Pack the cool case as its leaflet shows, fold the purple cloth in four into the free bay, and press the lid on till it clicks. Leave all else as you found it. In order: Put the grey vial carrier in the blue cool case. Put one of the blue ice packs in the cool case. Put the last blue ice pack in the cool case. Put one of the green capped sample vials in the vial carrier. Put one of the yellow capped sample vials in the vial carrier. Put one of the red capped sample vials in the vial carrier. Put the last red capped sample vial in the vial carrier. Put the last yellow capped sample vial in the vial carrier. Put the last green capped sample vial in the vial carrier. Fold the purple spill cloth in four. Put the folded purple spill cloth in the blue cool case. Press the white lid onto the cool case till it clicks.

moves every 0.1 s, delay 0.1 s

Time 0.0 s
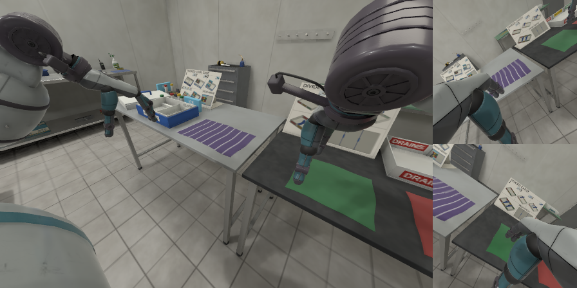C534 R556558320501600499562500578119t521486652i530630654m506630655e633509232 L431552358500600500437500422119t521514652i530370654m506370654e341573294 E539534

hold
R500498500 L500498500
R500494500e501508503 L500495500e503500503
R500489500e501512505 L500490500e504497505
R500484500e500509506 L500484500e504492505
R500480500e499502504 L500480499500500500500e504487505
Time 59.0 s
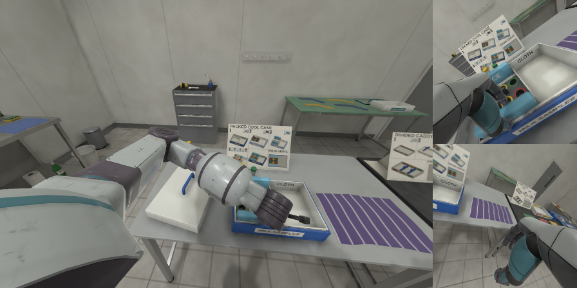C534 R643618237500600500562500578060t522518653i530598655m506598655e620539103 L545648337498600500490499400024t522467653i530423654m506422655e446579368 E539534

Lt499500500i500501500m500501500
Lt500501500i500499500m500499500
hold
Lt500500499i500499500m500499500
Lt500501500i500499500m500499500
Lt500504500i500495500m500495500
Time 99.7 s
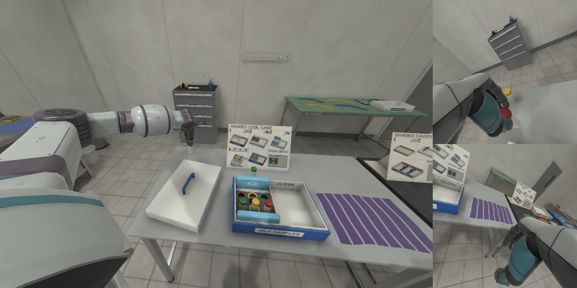C534 R643618237500600500562500578060t522518653i530598655m506598655e620539103 L455632452500600502534502406024t522467653i530423655m506422655e382553350 E539534

L540488458499507500500i500507498
L541488458499507500500
L541489458499507500500
L541488458499507500500
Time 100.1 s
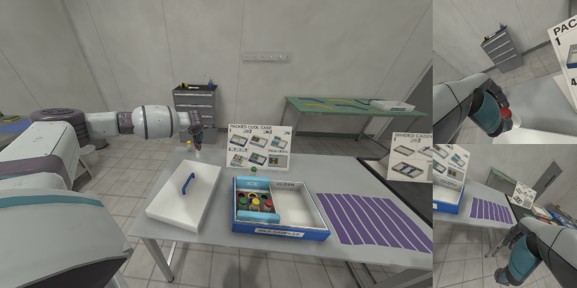C534 R643618237500600500562500578060t522518653i530598655m506598655e620539103 L471627436500600501525501403024t522467653i530423654m506421655e381552349 E539534

L540489458499507500500e510498507
L540488458499507500500e511497508
L541488458499506500500e514498510
L541489458499507500500
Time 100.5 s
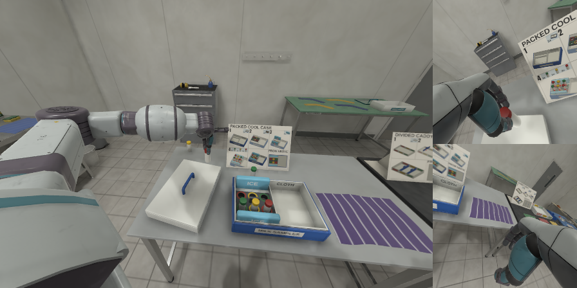C534 R643617237500600500562500578060t522518653i530598655m506598655e620539102 L487622419500600501515501401024t522467653i530423654m506421655e384552351 E539534

L541489458499507500500
L541489458499507500500
L541488458499506500500e524501514
L541490458499507500500e528499515
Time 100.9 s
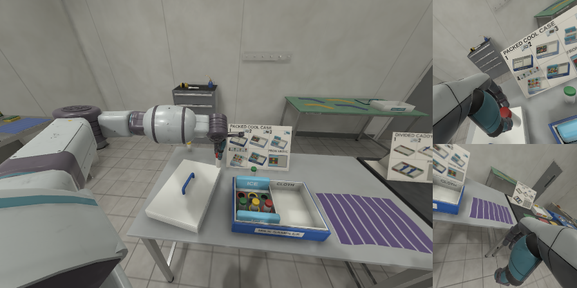C534 R643617237500600500562500578060t522518653i530598655m506598655e620539102 L502618404500600501507501400024t522467653i530423654m506421655e391553356 E539534

L541493458499508500500e530500515
L539501458499508501500e532504515
L537506461500508500500e532507513
L532514467500507500500e530508511
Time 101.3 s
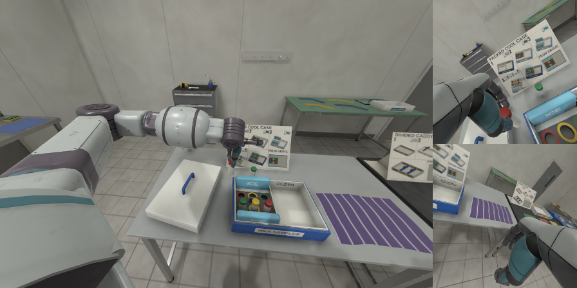C534 R643617237500600500562500578060t522518653i530598655m506598655e620539103 L520616385500600501496501400024t522467653i530423654m506421655e402553362 E539534

L525520475
L518526481499502500500
L513529486
L509532490
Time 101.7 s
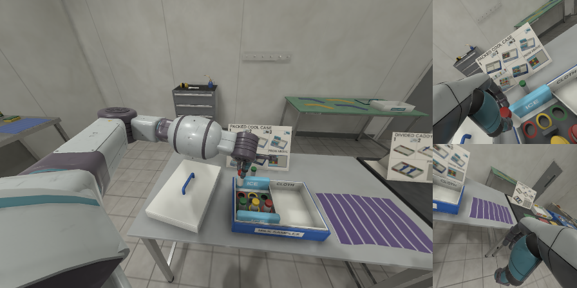C534 R643618237500600500562500578060t522518653i530598655m506598655e620539103 L530625376499600501490501400024t522467653i530423654m506421655e413557366 E539534

L506534494e510512502
L503532497
L501526500
L500515500
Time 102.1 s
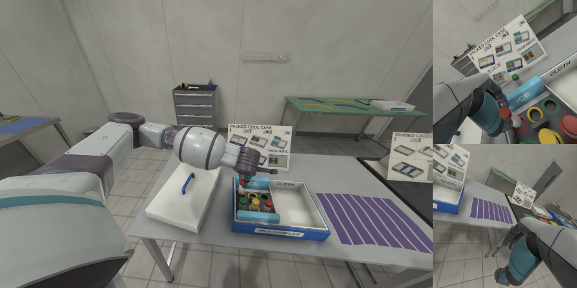C534 R643617236500600500562500578060t522518653i530598655m506598655e619539102 L532637373499600500490500400024t522467653i530423654m506421655e418563367 E539534

hold
hold
hold
hold
hold
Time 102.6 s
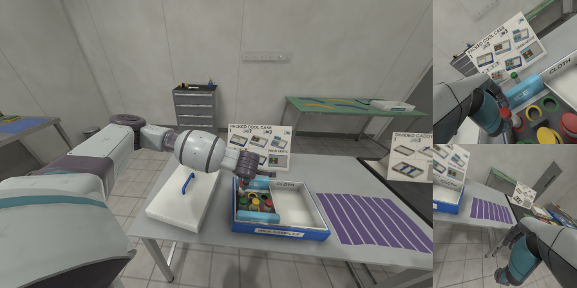C534 R643617237500600500562500578060t522518653i530598655m506598655e619539102 L532640373500600500490500400024t522467653i530423654m506421655e418565367 E539534

L500504503498499500500
L501509504496499500500
L501514504
L501516501
L500517500
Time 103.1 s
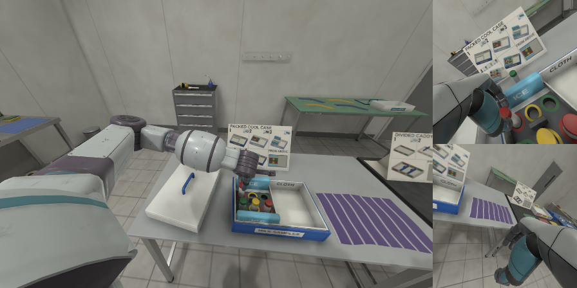C534 R643617237500600500562500578060t522518653i530598655m506598655e619539102 L532642374500600497491497400024t522467653i530423654m506421655e418566366 E539534

L500515500
L500510500
hold
hold
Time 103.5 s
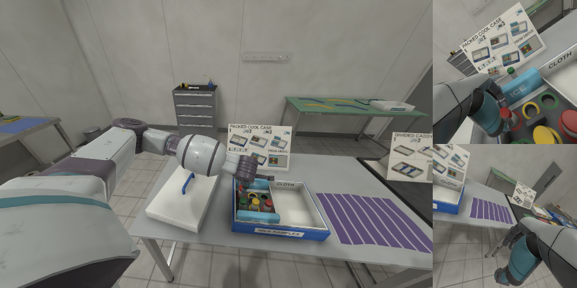C533 R643617237500600500562500578060t522518653i530598655m506598655e620539103 L532648375500600497491497400024t522468653i530424654m506423654e419568367 E539534

hold
hold
L500501501500500500500
hold
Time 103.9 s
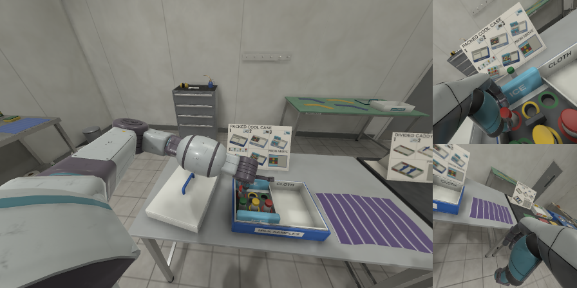C534 R643617237500600500562500578060t522518653i530598655m506598655e620539103 L532648374500600498491498400024t522468653i530424654m506423654e419569366 E539534

hold
hold
L500500500500500500500
hold
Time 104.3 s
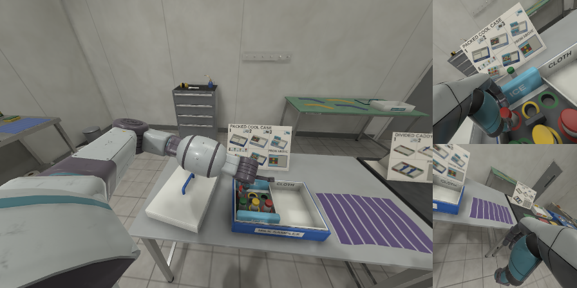C534 R643617237500600500562500578060t522518653i530598655m506598655e619539103 L532648374500600498491498400024t522468653i530424654m506423654e419569366 E539534

hold
hold
L500500500
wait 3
Lt500489498i499504499m500503499
Lt500496500i500502500m500501500
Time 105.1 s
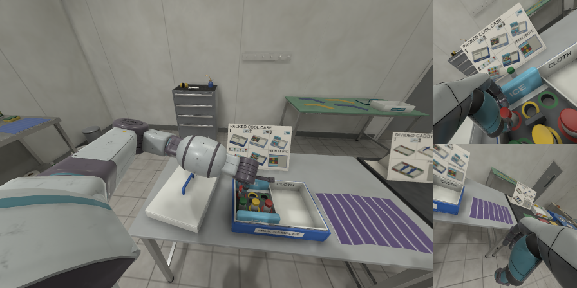C534 R643617237500600500562500578060t522518653i530598655m506598655e619539102 L532648374500600498491498400024t522468653i530424654m506422655e419569366 E539534

Lt500501500i501500500m500499500
Li500500499
Lt500501500i500499500m500499500
Lm500498500
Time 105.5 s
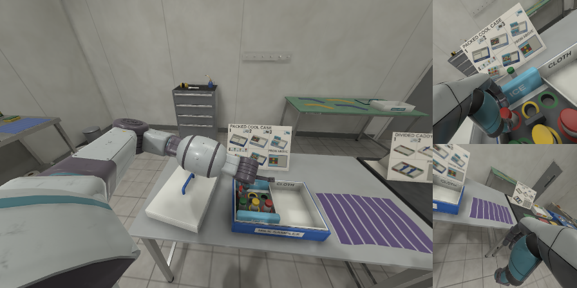C534 R643617237500600500562500578060t522518653i530598655m506598655e619539102 L532648374500600498491498400027t522470653i530423654m506422655e419569366 E539534

Lt500502500i500497500m500496500
Lt500504499i500496500m500494500
Lt500504499m500493500
Lt500501500m500492501
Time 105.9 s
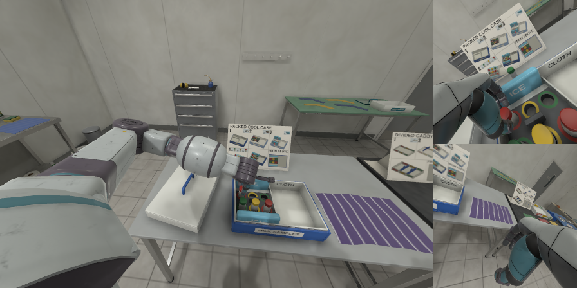C534 R643617237500600500562500578060t522518653i530598655m506598655e619539103 L532648374500600498491498400032t522473653i530419655m506421654e419569366 E539534

L500499502t500499500
L500490504498500500500t500497501m500492502
L499479507t500499500i500498500m500490502
L490474517t500502500i500493500m500485501
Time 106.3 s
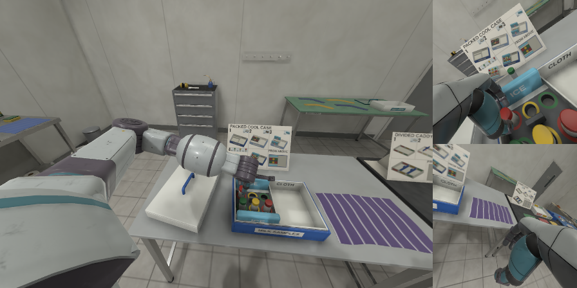C534 R643617237500600500562500578060t522518653i530598655m506598655e619539103 L532646374500600497492497400034t522472653i531418655m506416654e419568366 E539534

L480478527t500506500i499490500m500487500
L470485538m500496500e466483491
L465492544m500502500e464484489
L463497548m500504500e464487487
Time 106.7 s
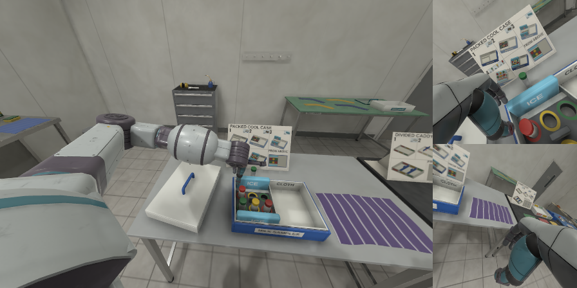C534 R643617237500600500562500578060t522518653i530598655m506598655e619539102 L524638385499600497491497400051t522477653i530408655m506403655e410563364 E539534

L463499548i500499500e467491486
L463499547501500500500e470492486
L463499547e473492487
L463499547e476493488
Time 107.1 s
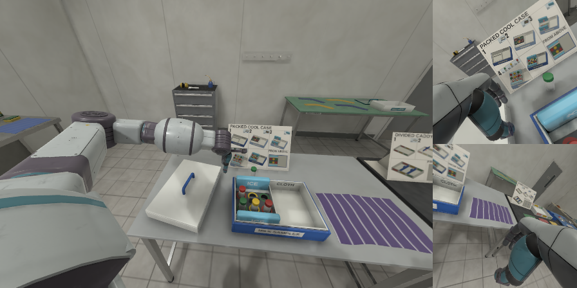C534 R643617237500600500562500578060t522518653i530598655m506598655e620539102 L511638402499600497491497400051t522478653i530407655m506406655e397558359 E539534

L463499548e479494489
L462500547e482495490
L463499547e484495491
L464498547e488496493
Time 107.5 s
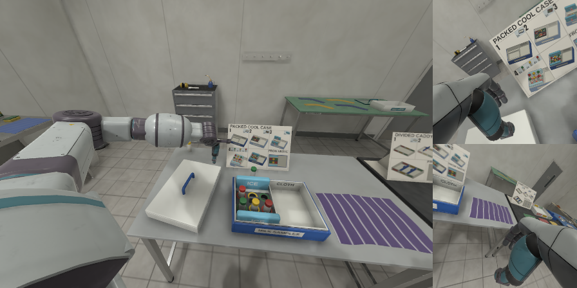C534 R643617237500600500562500578060t522518653i530598655m506598655e619539102 L493637423499600497491497400051t522478653i530407655m506406655e389556354 E539534

L463499547501500500500e492498495
L463499548t499500500e494498496
L463499548e497498498
L463500547e498499499
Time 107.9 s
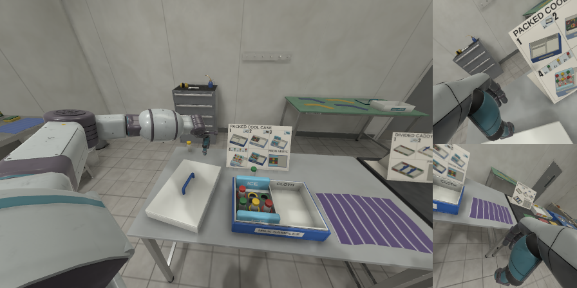C534 R643617237500600500562500578060t522518653i530598655m506598655e619539103 L478637443499600497491497400051t521478653i530407655m506406655e385555352 E539534

L464500547e501500501
L464500547502500500500e504501502
L464498547e507501504
L464500546
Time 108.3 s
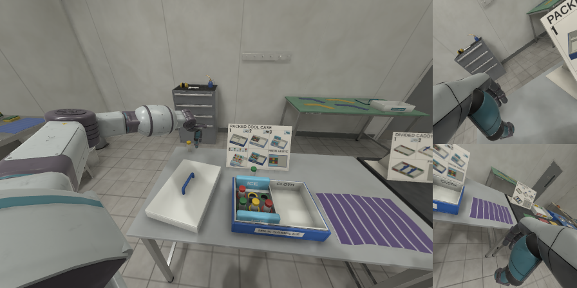C534 R643617237500600500562500578060t522518653i530598655m506598655e619539102 L463637461499600498491498400051t521478653i530407655m506406655e386555353 E539534

L465504545
L469503541
L473504535
L479507526
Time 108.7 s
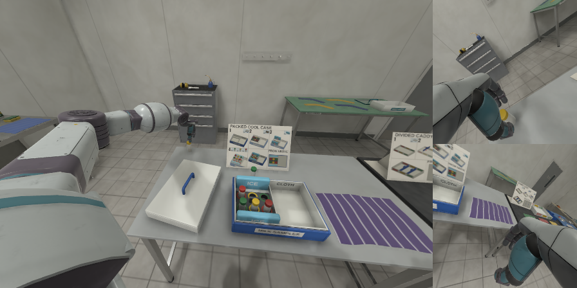C534 R643617237500600500562500578060t522518653i530598655m506598655e620539102 L450637479499600498491498400051t521478653i530407655m506406655e392556356 E539534

L485509519501500500500
L492507510
hold
L500501500
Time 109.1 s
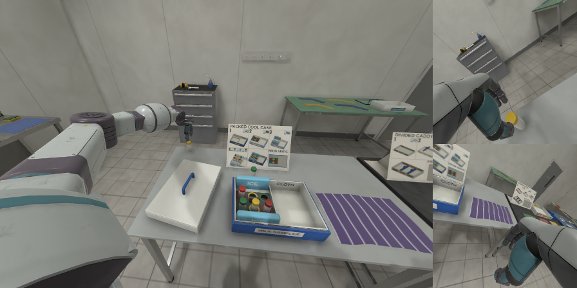C534 R643617237500600500562500578060t522518653i530598655m506598655e620539102 L444640485500600498491498400051t521478653i530407655m506406655e396559358 E539534

hold
hold
hold
L499508500501500500500
L498515500e501501500
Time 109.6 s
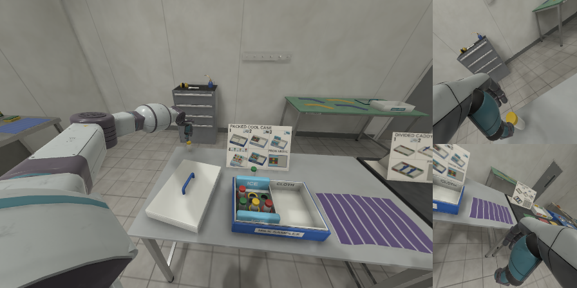C534 R643617237500600500562500578060t522518653i530598655m506598655e620539103 L444640485499600499491499400051t521478653i530407655m506406655e396559358 E539534

L499520499501500499500
L500519500
L500520500
L500516500
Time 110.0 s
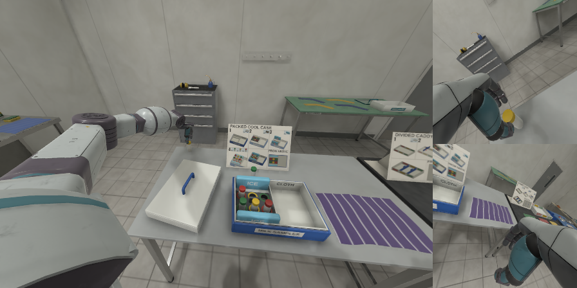C534 R643617237500600500562500578060t522518653i530598655m506598655e619539102 L444647485500600500491500400051t521478653i530407655m506406655e397560359 E539534

L500509500
hold
hold
hold
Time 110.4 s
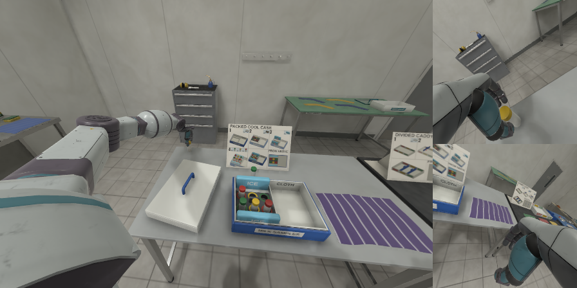C534 R643617237500600500562500578060t522518653i530598655m506598655e619539102 L444651485500600500491500400051t521478653i530407655m506406655e398562359 E539534

Lt500496500i500504500m500504500
Lt500495500i500505500m500506500
Lt500495500i500505500m500506500
Lt500495500i500505500m500506500
Lt500496500i500505500m500506500
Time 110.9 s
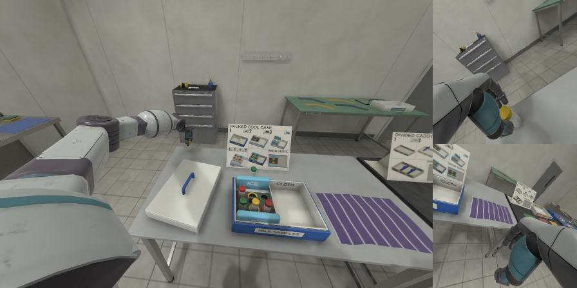C534 R643617237500600500562500578060t522518653i530598655m506598655e619539102 L444651485500600500491500400041t521473653i530411655m506412655e398562359 E539534

Lt500496500i500506500m500506500
Lt500495500i500506500m500506500
Lt500495500i500506500m500506500
Lt500495500i500506500m500506500
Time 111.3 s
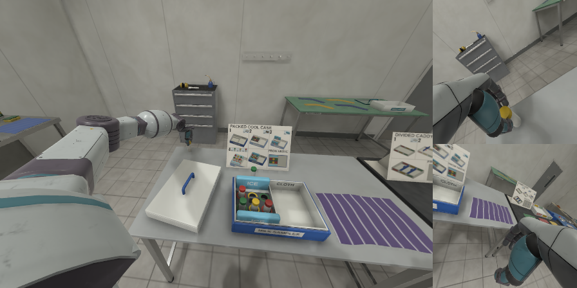C534 R643617237500600500562500578060t522518653i530598655m506598655e619539102 L444651485500600500491500400031t521469654i530418655m506419655e398562359 E539534

Lt500496499i500502499m500501499
Lt501491497i500504498m500501498
Lt501487497i500506498m500503498
L501494499t501488497i500507498
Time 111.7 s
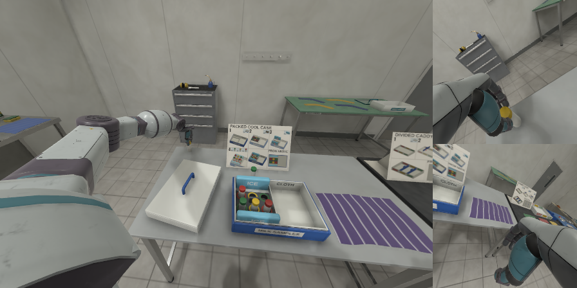C534 R643617237500600500562500578060t522518653i530598655m506598655e619539102 L444651485500600500491500400026t521467653i530420655m506421655e398562359 E539534

L502481498i500508498m500505498
L510473489
L523475475
L533481463
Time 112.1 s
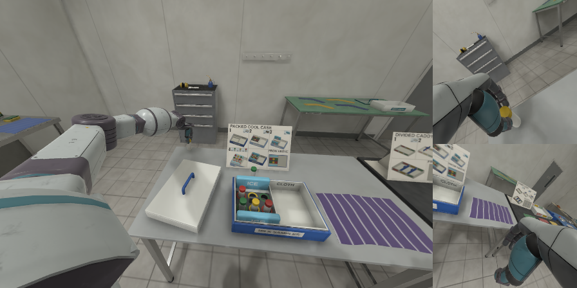C534 R643617236500600500562500578060t522518653i530598655m506598655e619539102 L445645484500600500491500400025t522466653i530420655m506421654e395560358 E539534

L538484458e483488492
L539486457
L540487456
L540487456
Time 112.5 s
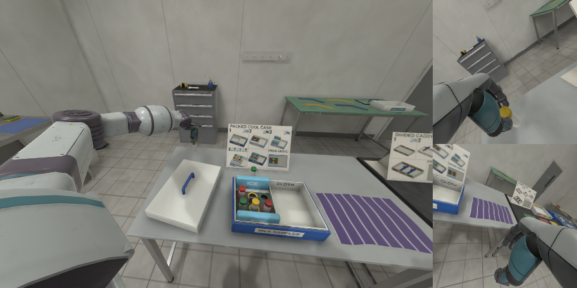C534 R643617236500600500562500578060t522518653i530598655m506598655e619539102 L459638468500600501491501400025t522466653i530420655m506421654e388555354 E539534

L539487456
L539487456
L540487457e503496502
L541487457e506496504
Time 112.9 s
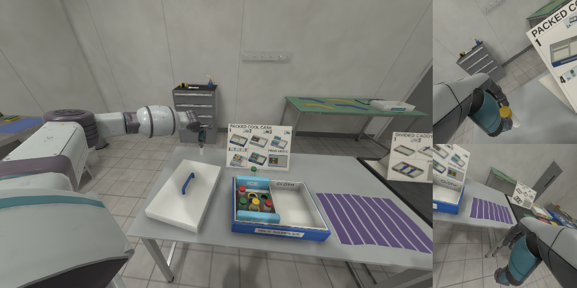C534 R643617236500600500562500578060t522518653i530598655m506598655e619539102 L475633451500600501491501400025t522466653i530421655m506421654e385554352 E539534

L541487456e508497505
L540489455499500501500e511500507
L540487457e513500508
L540487457e514500509
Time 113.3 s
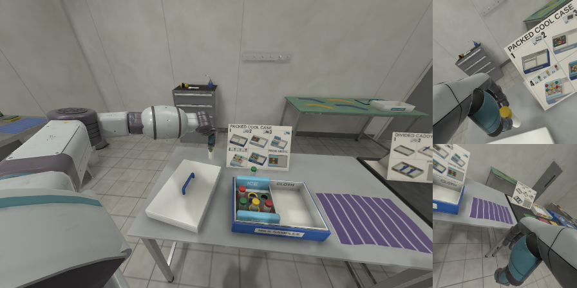C534 R643618237500600500562500578060t522518653i530598655m506598655e620539103 L491628434500600501491501400025t522466653i530421655m506421654e388554354 E539534

L540486457e519500511
L540487456e521501512
L540487456e524501513
L540487456e526501513
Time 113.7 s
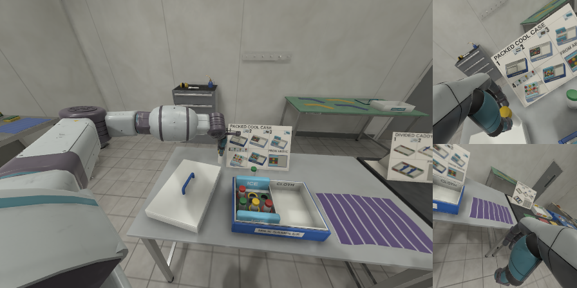C534 R643617236500600500562500578060t522518653i530598655m506598655e619539102 L507623416500600501491501400025t522466653i530421655m506421654e394553358 E539534

L540487456e531501514
L540488457e533501514
L540490456e537501515
L540494456e540501515
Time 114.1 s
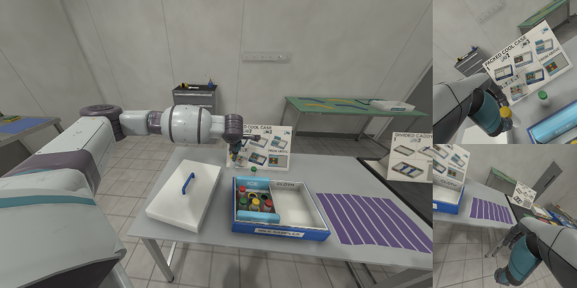C534 R643617237500600500562500578060t522518653i530598655m506598655e620539103 L523618399500600501491501400025t522466653i530421655m506421654e406554363 E539534

L540500457
L536507461
L530514467
L522521475
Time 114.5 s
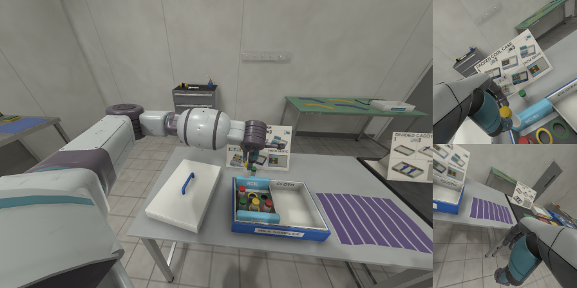C534 R643617236500600500562500578060t522518653i530598655m506598655e619539102 L539617382500600500491500400025t522466653i530421655m506421654e422556369 E539534

L516527482e522512503
L511531487e516512501
L508533492e511514499
L504534495e506515498
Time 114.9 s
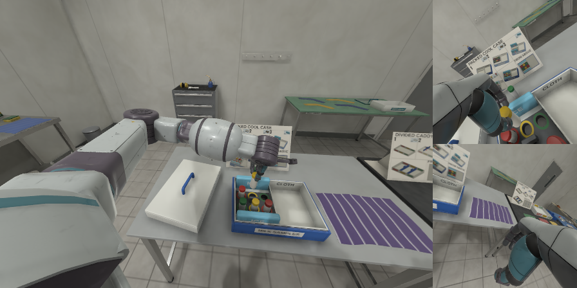C534 R643617236500600500562500578060t522518653i530598655m506598655e619539102 L546627374499600500491500400025t522466653i530421655m506421654e432561370 E539534

L502530498e503514498
L500522499e501510499
L500510500500500499500
hold
